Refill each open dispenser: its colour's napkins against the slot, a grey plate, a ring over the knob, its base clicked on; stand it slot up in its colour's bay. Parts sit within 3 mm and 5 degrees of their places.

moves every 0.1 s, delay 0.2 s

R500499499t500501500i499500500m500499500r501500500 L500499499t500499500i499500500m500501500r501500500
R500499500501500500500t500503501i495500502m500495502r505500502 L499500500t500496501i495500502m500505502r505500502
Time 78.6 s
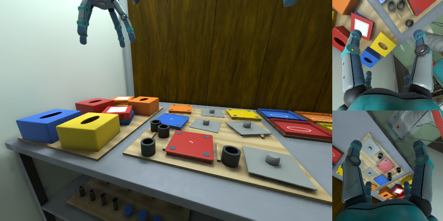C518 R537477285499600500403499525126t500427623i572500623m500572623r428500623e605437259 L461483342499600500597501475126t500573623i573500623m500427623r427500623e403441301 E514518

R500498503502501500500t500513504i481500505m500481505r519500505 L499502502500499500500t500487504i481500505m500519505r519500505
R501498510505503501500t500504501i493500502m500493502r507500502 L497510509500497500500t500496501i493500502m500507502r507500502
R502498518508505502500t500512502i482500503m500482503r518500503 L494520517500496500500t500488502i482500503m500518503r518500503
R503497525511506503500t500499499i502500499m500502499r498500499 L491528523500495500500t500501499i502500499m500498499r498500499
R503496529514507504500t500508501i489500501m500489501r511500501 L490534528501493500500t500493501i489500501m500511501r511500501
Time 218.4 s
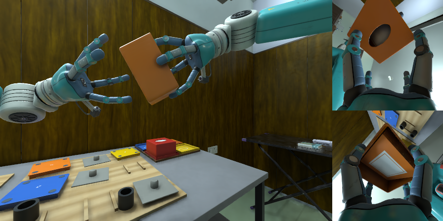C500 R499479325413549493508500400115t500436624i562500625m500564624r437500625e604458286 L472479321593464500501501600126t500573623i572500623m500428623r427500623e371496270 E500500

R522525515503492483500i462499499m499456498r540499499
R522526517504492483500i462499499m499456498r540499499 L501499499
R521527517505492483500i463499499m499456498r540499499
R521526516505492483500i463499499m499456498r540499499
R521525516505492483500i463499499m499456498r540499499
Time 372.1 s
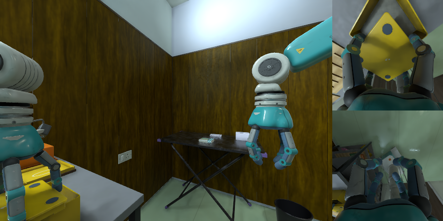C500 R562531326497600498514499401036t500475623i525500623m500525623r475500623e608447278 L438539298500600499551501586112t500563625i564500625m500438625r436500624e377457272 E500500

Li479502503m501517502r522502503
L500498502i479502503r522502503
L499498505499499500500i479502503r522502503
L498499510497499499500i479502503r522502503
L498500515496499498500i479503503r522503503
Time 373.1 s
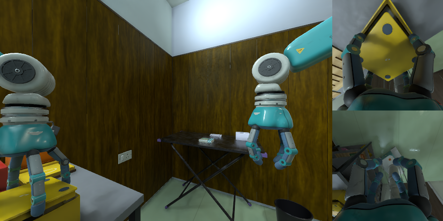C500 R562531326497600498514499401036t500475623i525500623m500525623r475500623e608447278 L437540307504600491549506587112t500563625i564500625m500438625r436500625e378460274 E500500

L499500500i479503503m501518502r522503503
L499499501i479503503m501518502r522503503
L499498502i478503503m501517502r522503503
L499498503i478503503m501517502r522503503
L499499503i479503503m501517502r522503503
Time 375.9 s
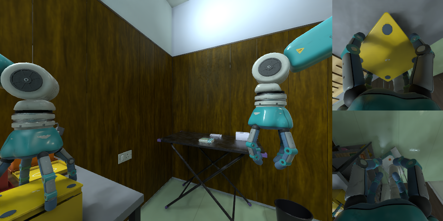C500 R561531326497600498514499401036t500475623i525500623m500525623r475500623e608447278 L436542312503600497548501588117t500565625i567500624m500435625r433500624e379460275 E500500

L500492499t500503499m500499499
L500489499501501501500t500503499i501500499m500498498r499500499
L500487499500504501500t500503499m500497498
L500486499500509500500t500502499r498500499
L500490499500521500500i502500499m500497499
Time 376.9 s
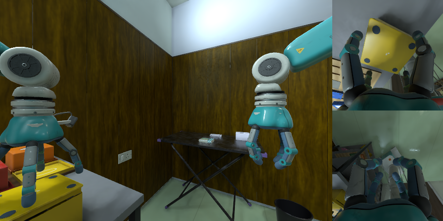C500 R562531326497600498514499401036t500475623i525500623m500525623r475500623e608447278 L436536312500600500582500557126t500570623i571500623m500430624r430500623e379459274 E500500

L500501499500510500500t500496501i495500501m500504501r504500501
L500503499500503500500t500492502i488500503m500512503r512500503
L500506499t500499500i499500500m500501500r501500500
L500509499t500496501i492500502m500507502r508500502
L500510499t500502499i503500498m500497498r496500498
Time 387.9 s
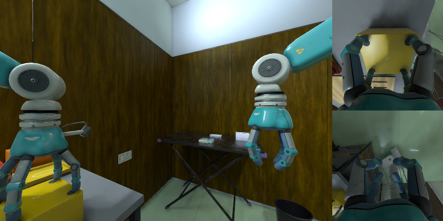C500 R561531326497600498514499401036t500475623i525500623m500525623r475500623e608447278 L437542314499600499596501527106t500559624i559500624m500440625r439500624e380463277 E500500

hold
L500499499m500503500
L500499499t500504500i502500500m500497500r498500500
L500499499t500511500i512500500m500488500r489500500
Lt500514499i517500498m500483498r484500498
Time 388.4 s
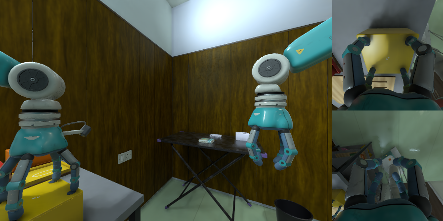C500 R562531326497600498514499401036t500475623i525500623m500525623r475500623e608447278 L437542314499600500596501527099t500558624i555500625m500445625r443500625e380463277 E500500

R500499499 Li515500498m500486498r485500498
Lr493500498
hold
Lt500501500
hold
hold
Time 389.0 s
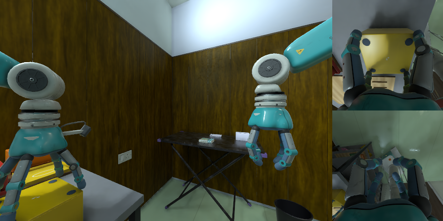C500 R561531326497600498514499401036t500475623i525500623m500525623r475500623e608447278 L437542314499600500596501527126t500572623i573500623m500427623r427500623e380463277 E500500

L500497499
L500494499500499500500
L500493499500496500500
L500494498500490500500
L499496498500484500500
L499497497500481499500
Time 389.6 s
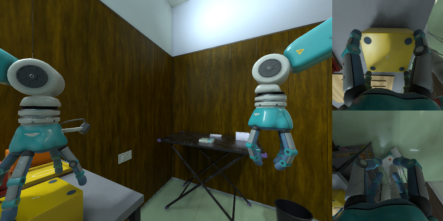C500 R562531326497600498514499401036t500475623i525500623m500525623r475500623e608447278 L437540314499600500595501532126t500573623i573500623m500427623r427500623e380462276 E500500

L499498497500480499500
L499499497500480500500
L500499498500482500500
L500498499500490500500
hold
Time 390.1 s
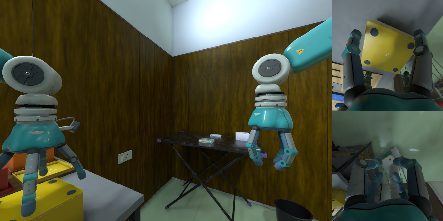C500 R562531326497600498514499401036t500475623i525500623m500525623r475500623e608447278 L436539313500600500578501563126t500573623i573500623m500427623r427500623e379462275 E500500

hold
L500499499501500500500
L500499499501498500500
L500498499500496500500e501496500
L499497499500492500500
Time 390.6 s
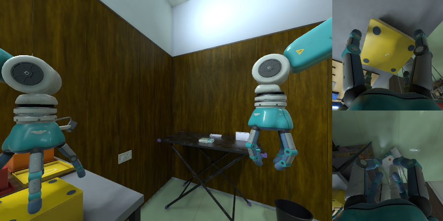C500 R561531326497600498514499401036t500475623i525500623m500525623r475500623e608447278 L436539313500600500574500568126t500573623i573500623m500427623r427500623e379461275 E500500

L499496499500488500500
L499496498500485500500
L499495498500483500500
L499496498500486500500
L499498499501490500500
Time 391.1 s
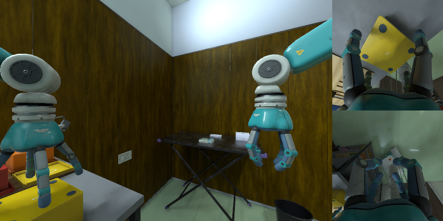C500 R562532326497600498514499401036t500475623i525500623m500525623r475500623e608447278 L436538313500600500558500582126t500573623i573500623m500427623r427500623e379460275 E500500

L500501499
L500503499500498500500
hold
L500500499
hold
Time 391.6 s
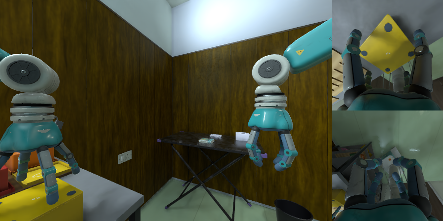C500 R561532326497600498514499401036t500475623i525500623m500525623r475500623e608447278 L435539312500600500547500589126t500573623i573500623m500427623r427500623e379460275 E500500

hold
L500501499
L500503499500501500500
L500507500500502500500
L500511500500502500500
L500511499
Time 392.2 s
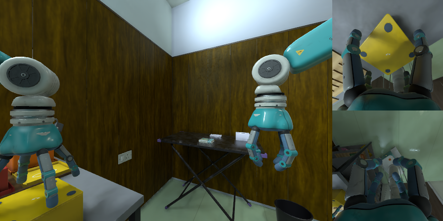C500 R562532326497600498514499401036t500475623i525500623m500525623r475500623e608447278 L435541312500600500547500588126t500573623i573500623m500427623r427500623e379461275 E500500

L500510499
L500506499
L500503500500500500500
hold
hold
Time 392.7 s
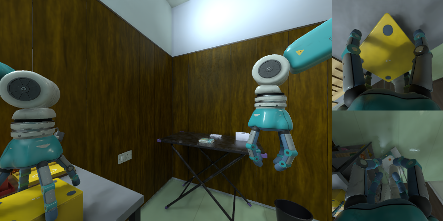C500 R562532326497600498514499401036t500475623i525500623m500525623r475500623e608447278 L435546312500600500549500587126t500573623i573500623m500427623r427500623e379464276 E500500

Lt500495500i495500500m500504500r505500500
Lt500488500i488500500m500512500r513500500
Li488500500
Lt500492500i493500500r501500500
Lt500495503i485500504m500513504r515500504
Lt500478503i461500502m500537502r540500501
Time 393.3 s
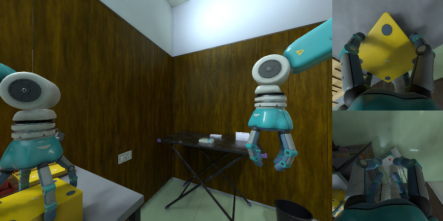C500 R562532326497600498514499401036t500475623i525500623m500525623r475500623e608447278 L435547312500600500549500587114t500564624i566500623m500436624r435500623e379464277 E500500

Lt500462500i440500493m500559493r562500491
Lt500461498i439500490m500560490r562500489
hold
hold
R499493499500500501500t500491500i509500500m500509500r491500500 L500494499
R497485499500500503500t500483500i518500500m500517500r482500500 L500487499
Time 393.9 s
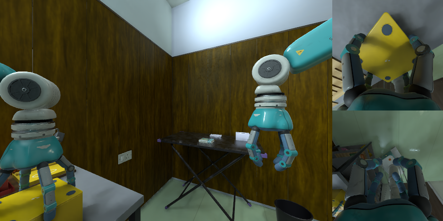C500 R562532326497600498514499401036t500475623i525500623m500525623r475500623e608447278 L435546312500600500549500587110t500561625i564500624m500438625r436500624e379464277 E500500

R493472499500501507500t500476500i525500500m500525500r475500500 L501474499503500499500e496486491
R489463498500501512500t500473500i528500500m500528500r472500500 L501462498505500497500e493481485
R485464497500502515500t500473500i529500500m500529500r471500500 L499460497509500495500
R482471496500502517500t500476500i526500500m500526500r474500500 L499465497513500493500
R480475496500502519500i517500499m500517499r483500499 L499469498515500492500
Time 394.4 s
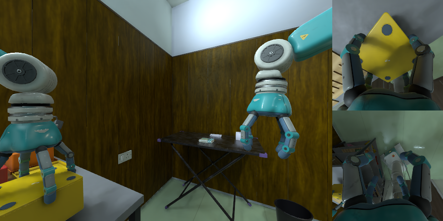C500 R558521326486599498513500401081t500452623i547500624m500547624r453500624e611445275 L436536312502600504548496587110t500561625i564500624m500438625r436500624e378459273 E500500

R481476497500501519500 L499471498515500492500
R481476497500501519500 L500473498515501492500
R480476497499502519500 L500473498515501491500
R481476497499502519500 L501473498515501491500
R481477497499502518500 L503473498515502491500
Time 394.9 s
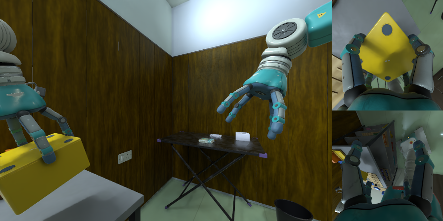C500 R547507325453588499510503401126t500428623i572500623m500572623r428500623e618447270 L436520312516594530546466582110t500561625i564500624m500438625r436500624e368455257 E500500

R481477496499502518500 L508475500515505491500
R480477496499501519500 L513476501514508492500
R481477497499501519500 L517478501512511492500
R481477497499501519500 L520479502511513492500
R480477497499501519500 L521480503510514492500
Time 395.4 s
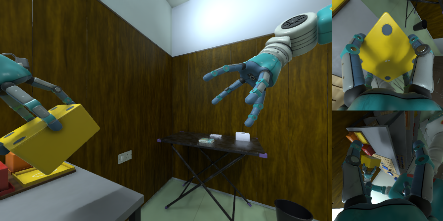C500 R535494323426567499505504400126t500428623i572500623m500572623r428500623e623452269 L440507313534578552543438565110t500561625i564500624m500438625r436500624e362455245 E500500

R480478497499501518500e502510503 L521481503510514491500
R480478497499501518500 L522482503509513491500
R479477496499501519500 L522481503508514491500e504498507
R480477496499501519500 L523481503507515490500
R480478497499501518500 L523481503507514490500
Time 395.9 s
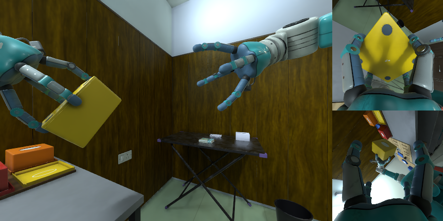C500 R523480322406534499502503400126t500428623i572500623m500572623r428500623e625460271 L453495315562559553545419538110t500561625i564500624m500438625r436500624e362456246 E500500

R481480497499501517500 L522482503507514490500
R483482497499500515500 L522482504507514489500
R489487497499500510500 L523482504506514489500
R494493498499500505500 L523481504505514488500
R498496499500500502500 L523481503505514488500
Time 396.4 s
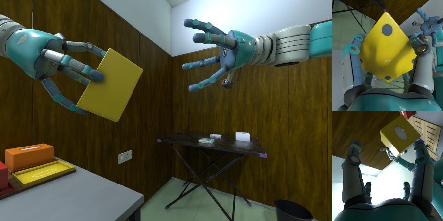C500 R513469321400505500500501400126t500428623i572500623m500572623r428500623e624469275 L465486317582541541537409518110t500561625i564500624m500438625r436500624e363459252 E500500

L523482503504514488500
L523481503504514488500
L523481503503514487500
L523481503502514487500
L521482503501513488500
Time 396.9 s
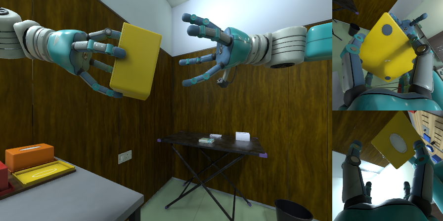C500 R512467321400500500500500400126t500428623i572500623m500572623r428500623e623471276 L478477319596518519518402503110t500561625i564500624m500438625r436500624e368476267 E500500

L515487502501509492500
L509492500501505496500t500463498i439499490m499559490r561499489
L504495499500502498500
hold
L500499498500500499500
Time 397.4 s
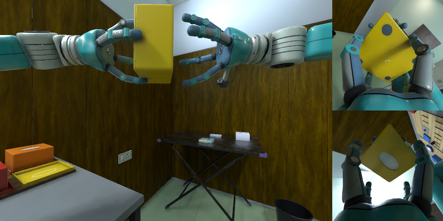C500 R512467321400500500500500400126t500428623i572500623m500572623r428500623e623471276 L487469321600501499501400499110t500561625i564500624m500438625r436500624e379489279 E500500

L500499498
hold
hold
R498499498
R495499498
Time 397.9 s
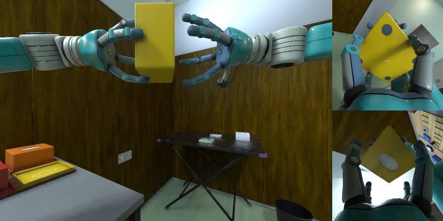C500 R512467321400500500500500400126t500428623i572500623m500572623r428500623e623471276 L488469321600500499500400499110t500561625i564500624m500438625r436500624e379490279 E500500

R490499497
R485500497
R484499498 Li439499490m499559490r561499489
R486499499 Li439499490m499559490r561499489
R491499499 Li439499490m499559490r561499489
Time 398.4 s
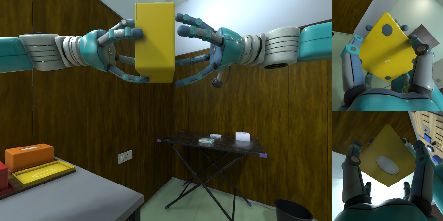C500 R507468320400500500500500400126t500428623i572500623m500572623r428500623e621471278 L488469321600500499500400499110t500561625i564500624m500438625r436500624e379490279 E500500

R495499498 Li439499490m499559490r561499489
Li439499490m499559490r561499489
Li439499490m499559490r561499489
R500498499t500504500i496500500m500496500r504500500 Li439499490m499559490r561499489
Rt500512500i488500500m500488500r512500500 Li439499490m499559490r561499489
Ri488500500m500488500r512500500 Li439498490m499560490r561499489
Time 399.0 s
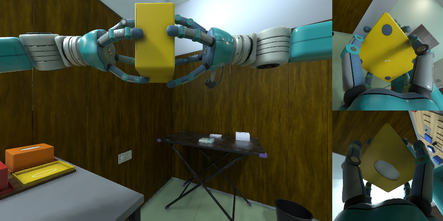C500 R503468320400500500500500400126t500428623i572500623m500572623r428500623e618471280 L488469321600500499500400499110t500561625i564500624m500438625r436500624e379490279 E500500

Rt500507500i497500500m500497500r503500500 Li439498490m499560490r561498489
Rt500512503i481500504m500478504r519500504 Li439498490m499560490r561498489
Rt500528503i456500500m500454500r543500500 Li439498490m499560490r561498489
Rt500541500i440500491m500437491r560500491 Li439498490m499560490r561498489
Li439498490m499560490r561498489
